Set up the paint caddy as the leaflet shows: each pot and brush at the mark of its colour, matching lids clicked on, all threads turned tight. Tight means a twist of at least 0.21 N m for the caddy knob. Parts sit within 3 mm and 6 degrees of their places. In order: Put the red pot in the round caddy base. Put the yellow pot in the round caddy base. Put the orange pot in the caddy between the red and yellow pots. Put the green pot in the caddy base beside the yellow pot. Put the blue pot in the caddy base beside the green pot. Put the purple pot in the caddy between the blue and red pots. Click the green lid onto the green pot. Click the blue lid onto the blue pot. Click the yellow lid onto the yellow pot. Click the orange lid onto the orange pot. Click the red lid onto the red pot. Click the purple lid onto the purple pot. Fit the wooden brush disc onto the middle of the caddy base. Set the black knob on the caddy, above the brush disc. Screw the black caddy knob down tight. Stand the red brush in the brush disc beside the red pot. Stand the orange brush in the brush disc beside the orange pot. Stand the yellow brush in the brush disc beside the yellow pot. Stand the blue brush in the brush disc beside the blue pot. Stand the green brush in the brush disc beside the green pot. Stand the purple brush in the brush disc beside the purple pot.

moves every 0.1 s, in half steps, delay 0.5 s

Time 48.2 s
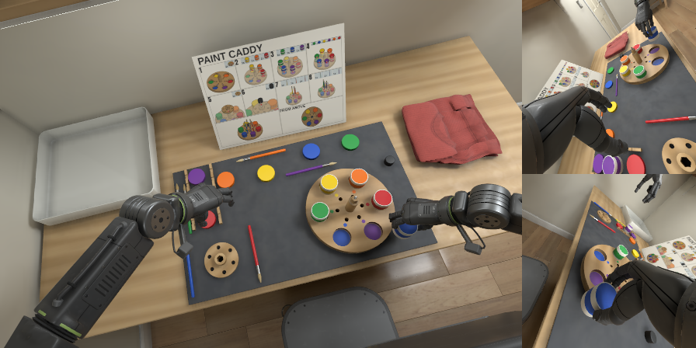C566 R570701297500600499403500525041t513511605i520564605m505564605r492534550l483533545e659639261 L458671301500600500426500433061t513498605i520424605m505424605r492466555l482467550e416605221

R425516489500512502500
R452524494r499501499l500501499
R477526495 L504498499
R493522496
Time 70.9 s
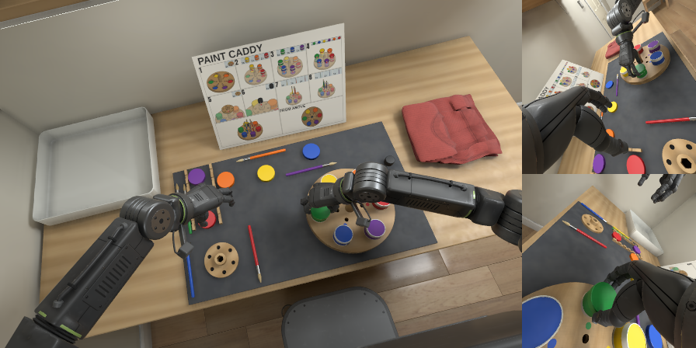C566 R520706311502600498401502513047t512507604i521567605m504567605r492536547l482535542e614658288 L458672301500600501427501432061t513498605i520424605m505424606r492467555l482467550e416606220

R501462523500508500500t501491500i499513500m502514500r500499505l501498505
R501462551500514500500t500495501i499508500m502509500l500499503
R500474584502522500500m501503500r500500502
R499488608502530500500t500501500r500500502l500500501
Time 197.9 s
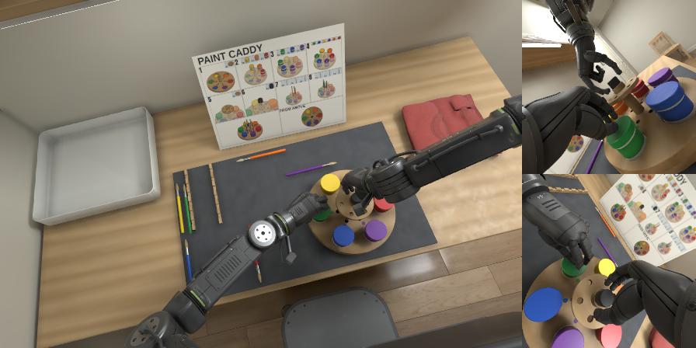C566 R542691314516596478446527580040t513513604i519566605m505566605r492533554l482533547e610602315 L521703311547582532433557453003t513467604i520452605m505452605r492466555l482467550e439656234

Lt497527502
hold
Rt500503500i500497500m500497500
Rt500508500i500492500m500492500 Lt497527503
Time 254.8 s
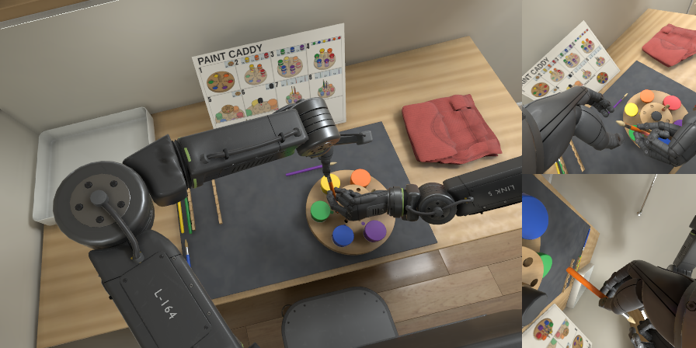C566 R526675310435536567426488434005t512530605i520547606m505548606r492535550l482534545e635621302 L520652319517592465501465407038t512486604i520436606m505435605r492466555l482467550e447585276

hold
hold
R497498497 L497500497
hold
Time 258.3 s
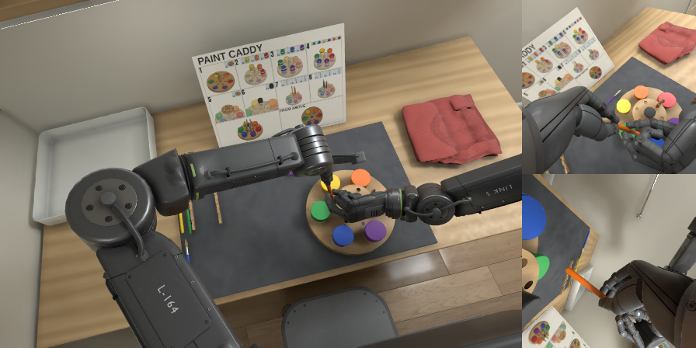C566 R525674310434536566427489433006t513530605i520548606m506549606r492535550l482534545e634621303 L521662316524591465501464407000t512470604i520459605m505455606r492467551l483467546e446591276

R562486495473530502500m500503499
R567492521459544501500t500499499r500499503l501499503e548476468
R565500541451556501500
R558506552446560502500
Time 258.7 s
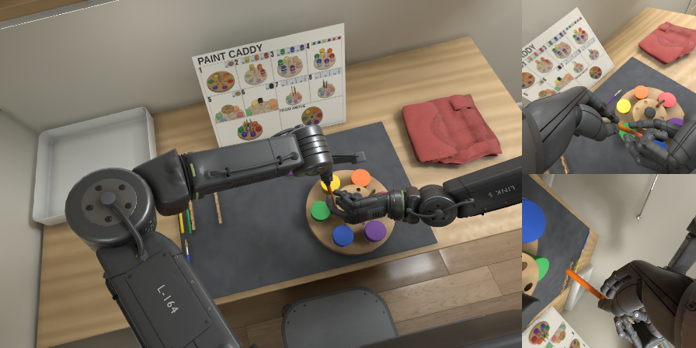C566 R526674308434536566427489433011t512527605i520551606m506551606r492535550l482534545e636620302 L521662316524591465501464407000t512470604i520459605m505455606r492466550l482466545e446591276

R551508554444562502500r500500501l500500501e523492480 L500492498502500500500
R548508554444562502500r500500501e515488489 L506478499505502503500
R546508553444562502500e507482497 L524462501513506507500
R545508555444562502500e499474506 L546454506520510511500
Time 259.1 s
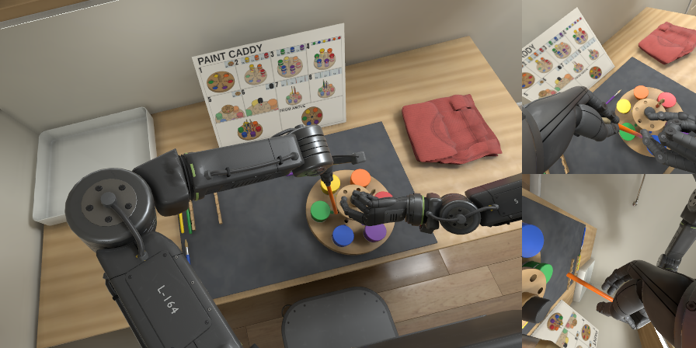C566 R536672308444545569418480447020t512523605i520555606m506556605r492533553l482533548e644618297 L521662315524591465501464407000t512470604i520459605m505455606r492466550l482466545e446591276

R545508557444562502500e492472510 L567454511528514514500
R544508559444562502500e489468514 L583462514533516518500t501493498i500501500r499499499
R544508559444562502500e488464516 L591478514536518520500
R546508561444562502500e484464517 L591498514536516520500
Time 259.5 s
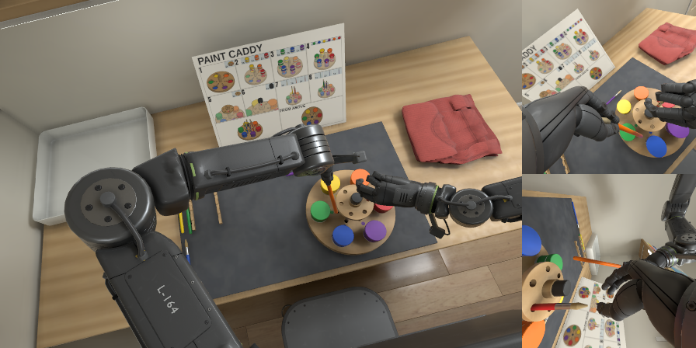C566 R547674317468568566406467488020t512523604i520556606m506556605r492533555l482532549e648615293 L521661316523591466501465406000t512470604i520459605m505455606r492466550l482466545e446590276

R546508561446560502500e484462517 L575522511531514515500
R546508561451556501500e486466515 L552542507524510511500
R543510557457548501500e489478512 L526550502517508506500
R538508549465540500500e492488507 L509546498
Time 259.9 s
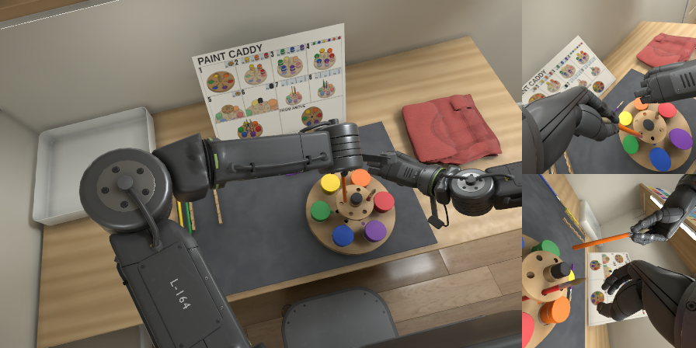C566 R555676326488587548411469533020t512523604i520556606m506556605r492533555l482532550e648610294 L531654318513597478496478402000t513470604i520459605m505455606r492465550l482466545e455584281

R532506540473530502500 L501530496
R524504530484520500500 L499516496502500500500
R516502518492510500500
R508500508
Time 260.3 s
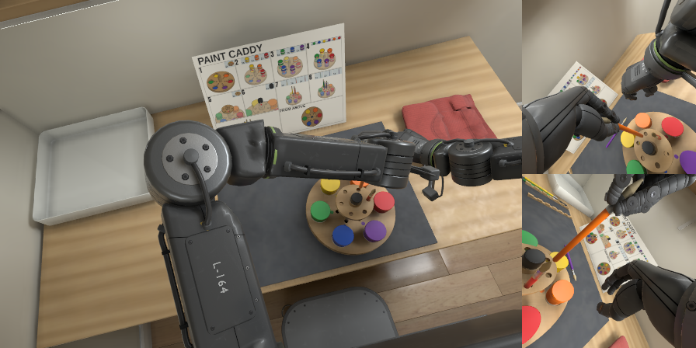C566 R564679336499598520430485569020t512523604i520556606m506556605r492533555l482532550e646604297 L544656321502600495489496401000t513470604i520459605m505455606r491465549l482466545e471583287

hold
hold
hold
hold
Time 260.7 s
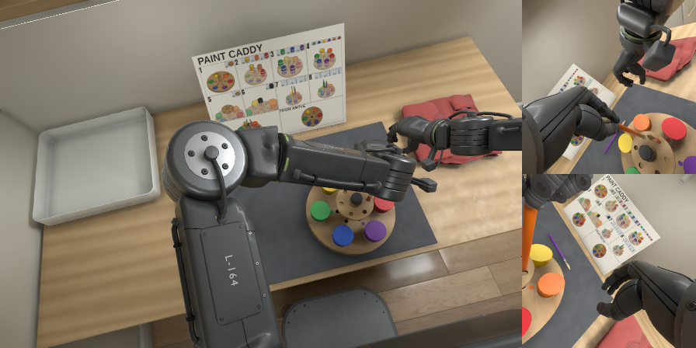C566 R570680344500600502445499583020t512523604i520556606m506556605r492533555l482532550e645602297 L545663322500600500487500401000t513470604i520459605m505455606r491465549l482466545e474587289

L500500498502500502500
L502502498501500504500
hold
hold
hold
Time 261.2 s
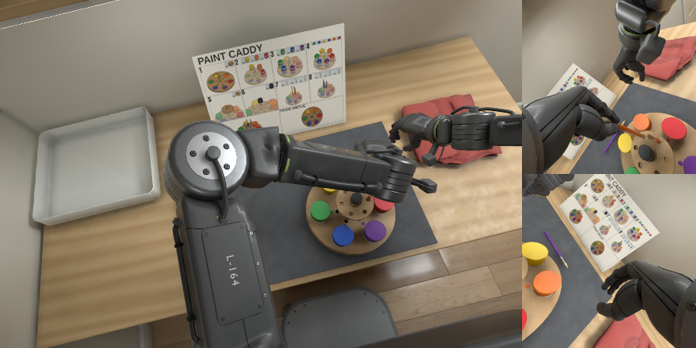C566 R571681345500600500446500584020t512523604i520556606m506556605r492533555l482532550e645602297 L546663322500600500487500401000t513470604i520459605m505455606r491465549l482466545e474587289

hold
L498504498
L500508498502500502500
L500512498
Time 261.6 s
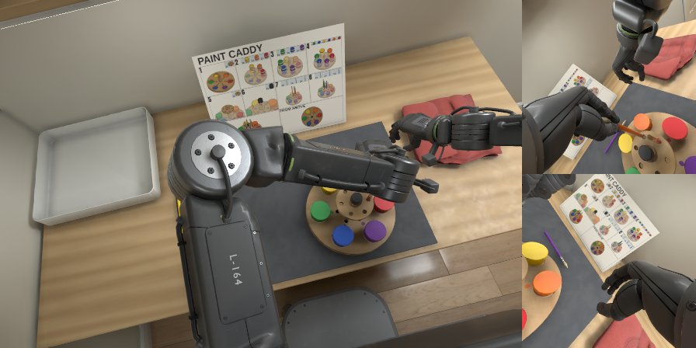C566 R571681345500600500446500584020t512523604i520556606m506556605r492533555l482532550e645602297 L546663322498600500487500401000t513470604i520459605m505455606r491465549l482466545e475587290

L498512498
L498512498
L498512498
L499514496
L498514498
L498510498
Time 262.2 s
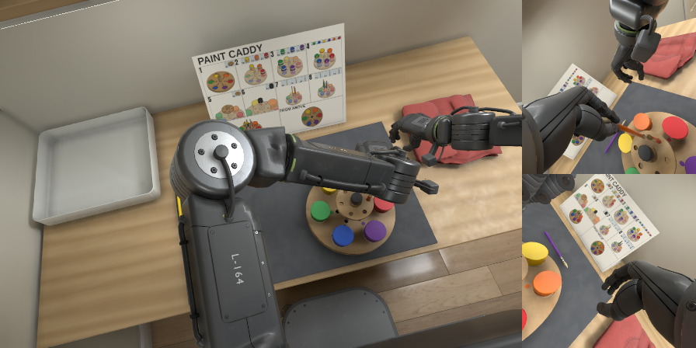C566 R571681345500600500446500584020t512523604i520556606m506556605r492533555l482532550e645602297 L546665322497600500487500401000t513470604i520459605m505455606r491465549l482466545e476588290

hold
Lt499493498m500505497
hold
hold
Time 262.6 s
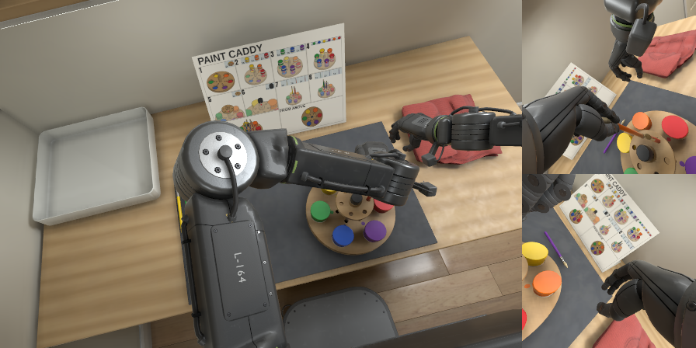C566 R571681345500600500446500584020t512523604i520556606m506556605r492533555l482532550e645602297 L546667322497600501487500401000t513470604i520459605m505455606r491465549l482466545e476590290

L497508497500500498500
L495518495501500496500
L495532495
L495542497
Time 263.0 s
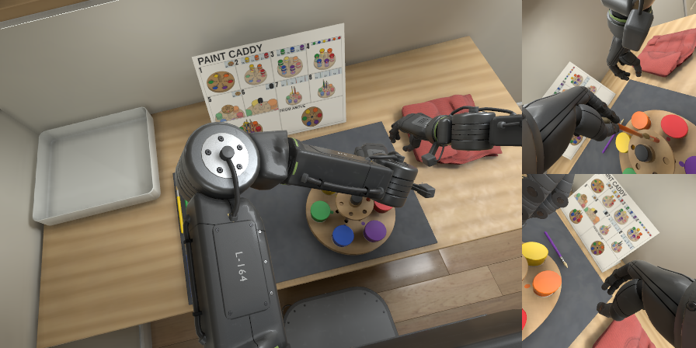C566 R571681345500600500446500584020t512523604i520556606m506556605r492533555l482532550e645602297 L546669322497600501487500401000t513470604i520459605m505455606r491465549l482466545e477591291

L497548497500500498500
L498548498e495554503
L499542496e495554503
L498536498e500540502
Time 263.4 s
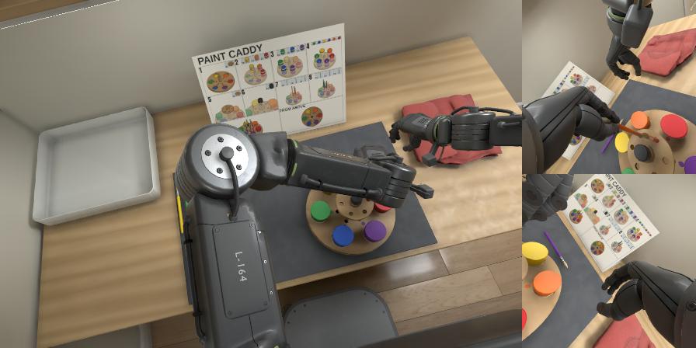C566 R571681345500600500446500584020t512523604i520556606m506556605r492533555l482532550e645602297 L546670322498600501487500401000t512470604i520460605m505455605r491465549l482466545e476592291

L498524498e502524500
hold
hold
hold
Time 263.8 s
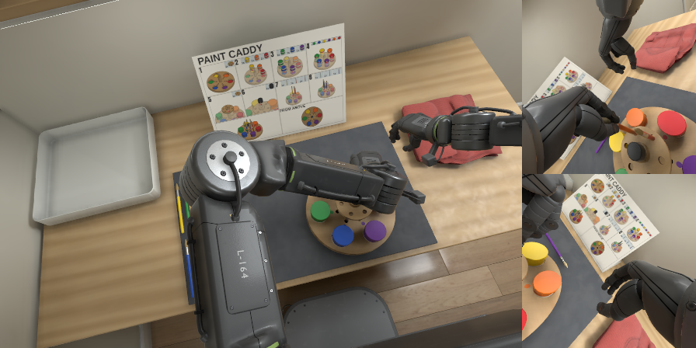C566 R571681345500600500446500584020t512523604i520556606m506556605r492533555l482532550e645602297 L546678322499600501487501401000t512470604i520460605m505455605r491465549l482466545e476598291

Lt501493498
hold
L498500498
L498502498500500502500
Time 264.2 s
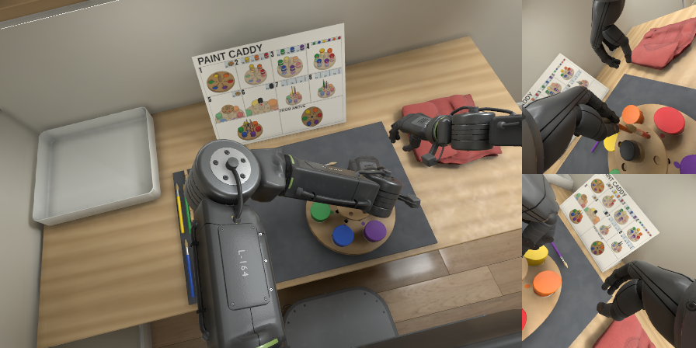C566 R571681345500600500446500584020t512523604i520556606m506556605r492533555l482532550e645602297 L546683322499600501487501401000t512470604i520460605m505455605r491465549l482466545e476604292

L500506498499500504500
L500510498
L498512498
L498514498
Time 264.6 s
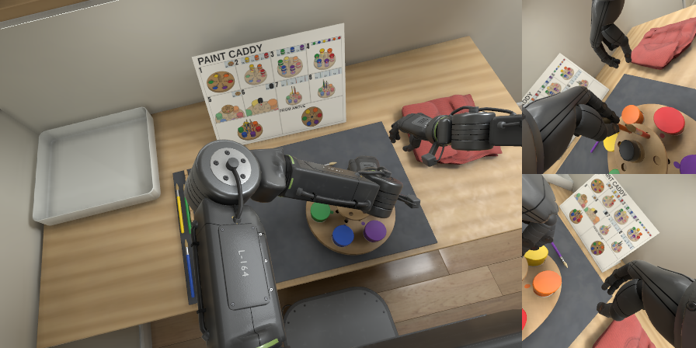C566 R571681345500600500446500584020t512523604i520556606m506556605r492533555l482532550e645602297 L546683322499600501487501401000t512470605i520460605m505455605r491465549l482466545e476604291

L498514498
L498512498
L498508498
hold
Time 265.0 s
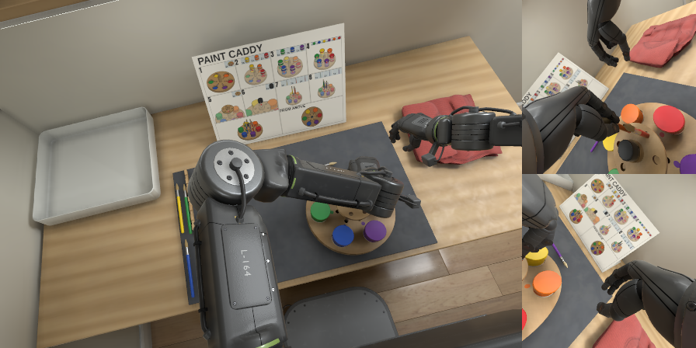C566 R571681345500600500446500584020t512523604i520556606m506556605r492533555l482532550e645602297 L546684322498600500487500401000t513470605i520460605m505455605r491465549l482466545e477604292

hold
hold
Lt501494498
Lt500497499m500502499
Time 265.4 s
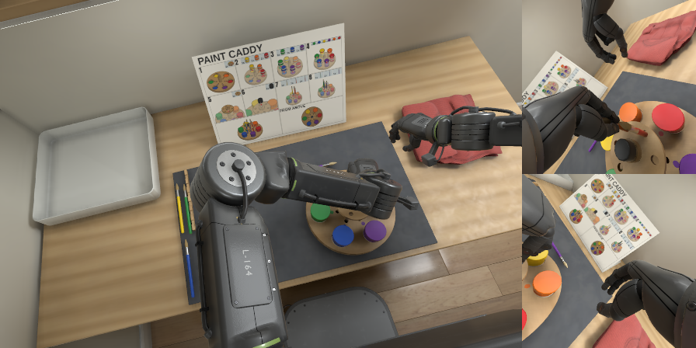C566 R571681345500600500446500584020t512523604i520556606m506556605r492533555l482532550e645602297 L546687322497600500487500401000t513470605i520460605m505455605r491465549l482466545e477606292

Lt500501500i500499500m500499500
Lt500501500
Lt500502500i500497501m500498500
Lt500502500i501495502m500498500
Lt500504500i501491502m500495500
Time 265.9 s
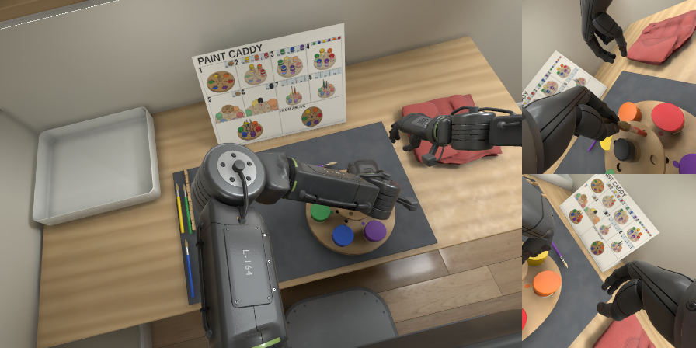C566 R571681345500600500446500584020t512523604i520556606m506556605r492533555l482532550e645602297 L546687322497600500487500401000t513470604i520460605m505455605r491465549l482466545e477607292

Lt500507500i500490499m500492500r500500502l500500501
Lt500504500i500489500l500501503
Lt500501500i500492500l500501503
Lr500500502l500501503
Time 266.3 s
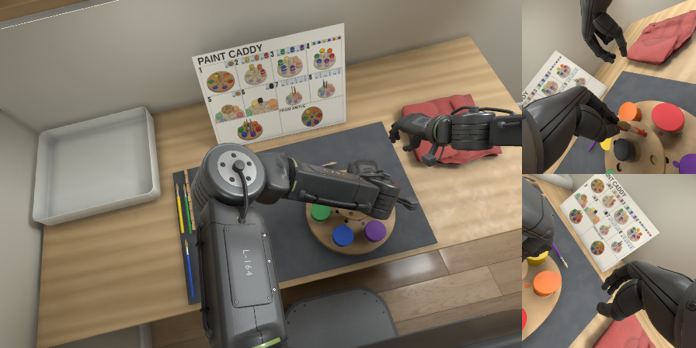C566 R571681345500600500446500584020t512523604i520556606m506556605r492533555l482532550e645602297 L546687322497600500487500401003t512472605i519461605m505453606r491465549l482466545e477607292

hold
Lr500500502
hold
Lr500500501
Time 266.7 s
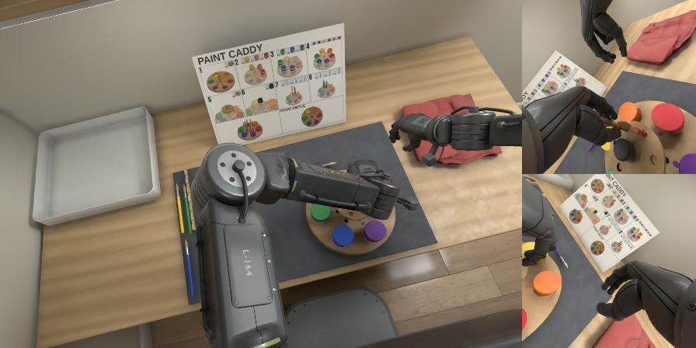C566 R571681345500600500446500584020t512523604i520556606m506556605r492533555l482532550e645602297 L546687322497600500487500401018t512478605i520449605m505446606r491465551l482467547e477607292

Lr500500501
L498496498
L498484498r500501501
L498470498
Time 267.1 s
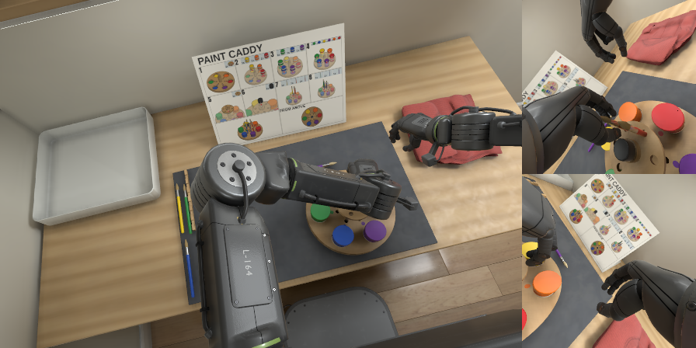C566 R571681345500600500446500584020t512523604i520556606m506556605r492533555l482532550e645602297 L546687322497600500487500401020t512477605i520445606m505445606r491465553l482468549e477607292

L498448498e494462499
L498428498e488446497
L481414494500504500500
L458412487500508500500
L425432479500516500500
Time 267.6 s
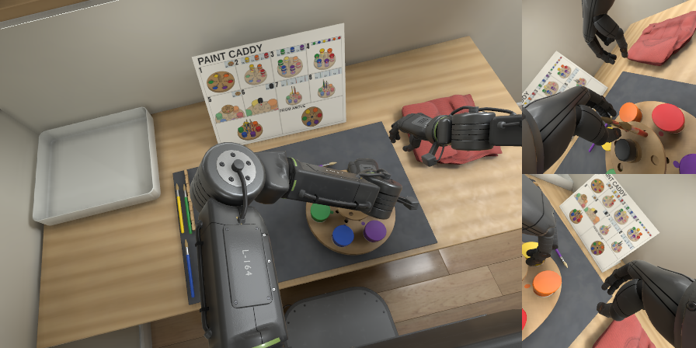C566 R571681345500600500446500584020t512523604i520556606m506556605r492533555l482532550e645602297 L546686322497600500487500401020t512477605i520445606m505445606r491466555l482468550e477606292

L397458473500522500500e388458449
L377484471500526500500e372470433
L370498467498528500500e370480420
L368504467498532500500e375482409
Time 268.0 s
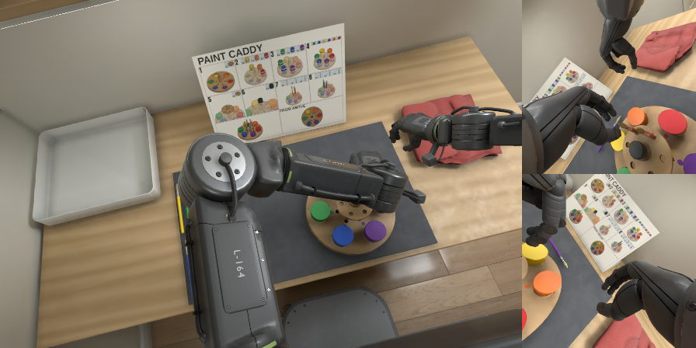C566 R571681345500600500446500584020t512523604i520556606m506556605r492533555l482532550e645602298 L545676321498600501487500401020t512477605i520445606m505445606r491466555l482468550e475598291

L369508465498534500500e376494395
L370508465498534500500e381516381
L370508465498534500500e391532371
L370510467498534498500e407534367
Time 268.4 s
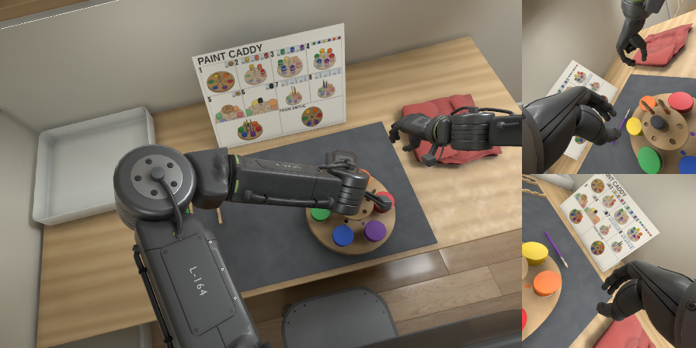C566 R571681345500600500446500584020t512523604i520556606m506556605r492533555l482532550e645602298 L527667317498600501474501403020t512477605i520445606m505444606r491466555l482468550e457591284

L370510467498534500500e423534366
L372510469498532500500e440536372
L375508470500532500500e455540379
L383508472500528498500e468540393
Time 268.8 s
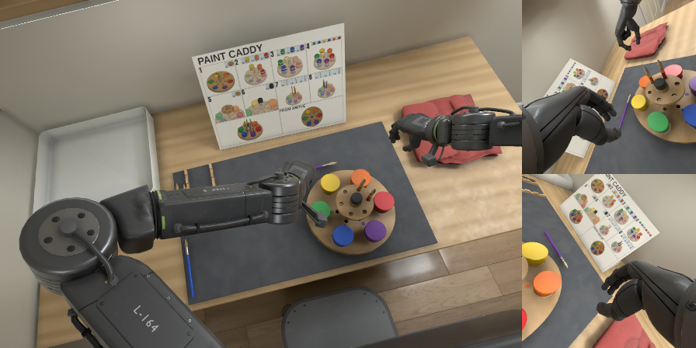C566 R571681345500600500446500584020t512523604i520556606m506556605r492533555l482532550e645602297 L508668313498600501458500409020t512477605i520445606m505444606r491466555l482468550e435590266

L391508474500524500500
L409506478500520500500
L426504482500516500500
L446502486
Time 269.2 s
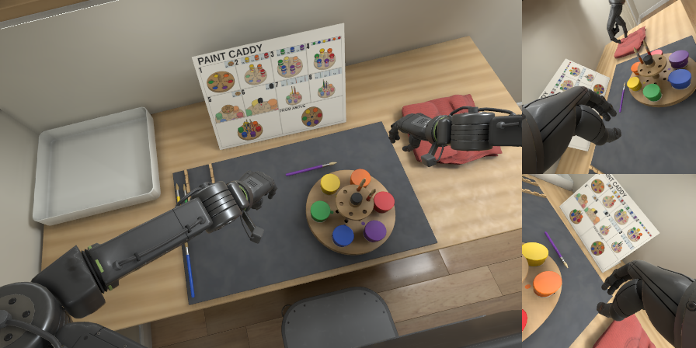C566 R571680345500600500446500584020t512523604i520556606m506556605r492533555l482532550e645602297 L483670307499600500439500421020t512477605i520445606m505444606r491466555l482468550e420596243

L461502489500506502500
L479502491
L491500494
hold
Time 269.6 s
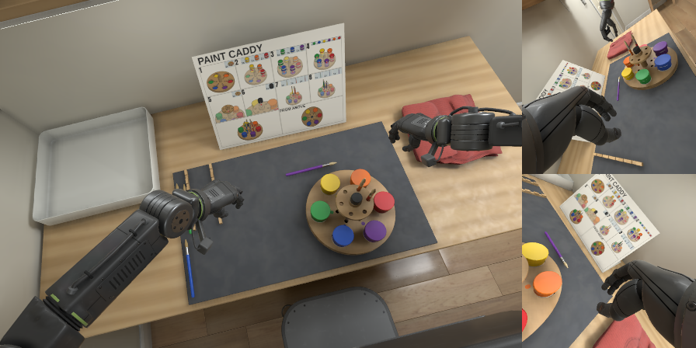C566 R571680345500600500446500584020t512523604i520556606m506556605r492533555l482532550e645602297 L465671303501600500429501430020t512477605i520445606m505444606r491466555l482468550e416602226

L500498498
hold
hold
hold
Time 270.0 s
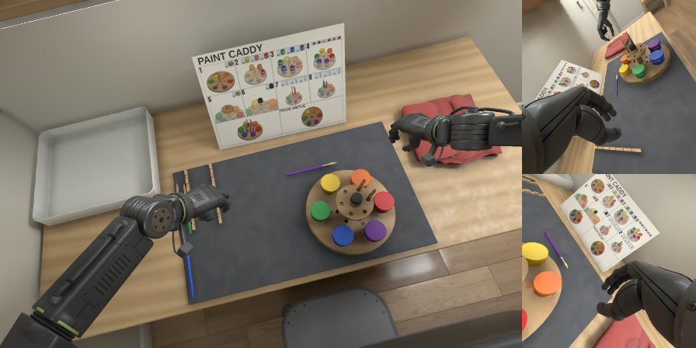C566 R571680345500600500446500584020t512523604i520556606m506556605r492533555l482532550e645602297 L458672301500600500426500433020t512477605i520445606m505444606r491466555l482468550e416603221

hold
L502498498
hold
hold
L502500498
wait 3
B500502500
B500512500
B500526500
B500540500
B500549500
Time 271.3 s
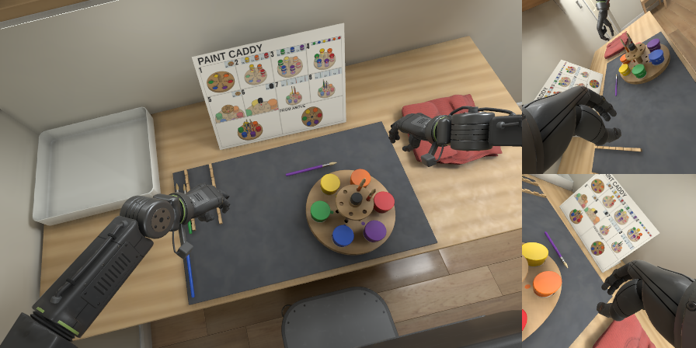C566 R571680345500600500446500584020t512523604i520556606m506556605r492533555l482532550e645602297 L458672301500600500426500433020t512477605i520445606m505444606r491466555l482468550e416603221

B500553500
B500550500
B500543500
B500531500
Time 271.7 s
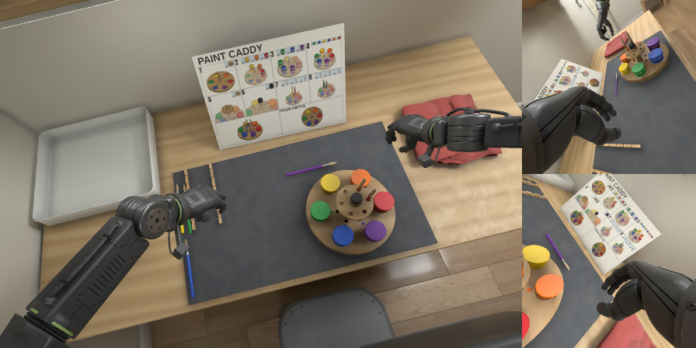C566 R567681344499600500446499584020t512523604i520556606m506556605r492533555l482532550e640602296 L455671300499600500426499433020t512477605i520445606m505444606r491466555l482468550e410603220

B500517500
hold
L508496500
hold
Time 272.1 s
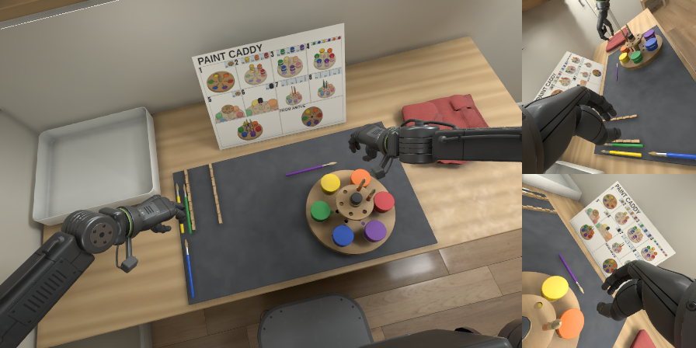C566 R543680339500600501446500584020t512523604i520556606m506556605r492533555l482532550e619602292 L431672295500600500426500433020t512477605i520445606m505444606r491466555l482468550e389603216

hold
hold
hold
hold
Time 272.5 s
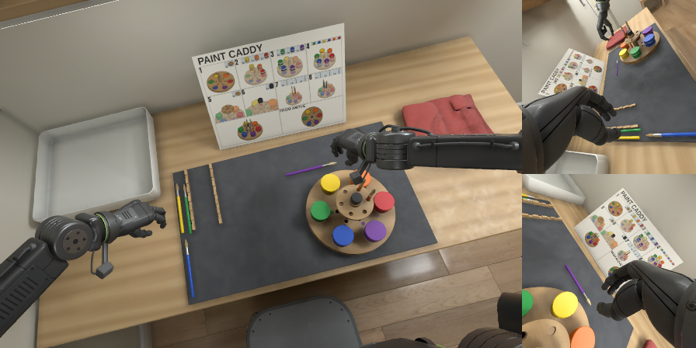C566 R535680337500600500446500584020t512523604i520556606m506556605r492533555l482532550e610602289 L422672293500600500426500433020t512477605i520445606m505444606r491466555l482468550e380603214

hold
L502500500e498488508
L499510506500504500500
L496522518500508500500
